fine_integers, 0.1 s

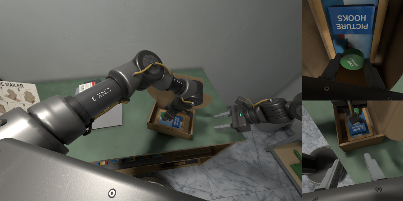R 480 -211 980, 3 63 -77, 100 -5 0, 50. L 526 34 862, 10 32 -94, -96 29 0, 48. Base. Head 15 52. Camera 123 19 1513, 59 16 -79, 26 -97 0
48003,-21085,98005,-18762,-17790,-6706,5023,52551,3372,86164,-16945,22927,2972,4761,0,0,0,2625,9069

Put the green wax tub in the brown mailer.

47972,-21101,98018,-18759,-17792,-6710,5023,52487,3343,84390,-16936,22915,2923,3784,-17,0,-4,2623,9069
